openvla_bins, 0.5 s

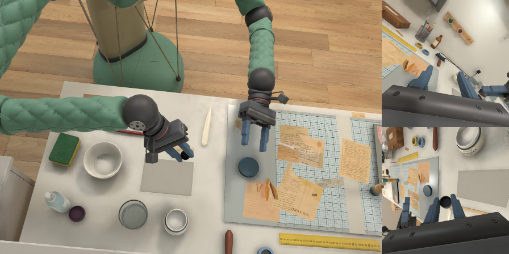R -18 80 932, 50 55 67, -87 37 34, 27. L 186 51 969, -17 93 -32, -84 -31 -45, 60. Camera 1020, 7 -41 -91

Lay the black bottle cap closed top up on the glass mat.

181 104 108 186 166 146 55 128 102 107 81 77 147 113
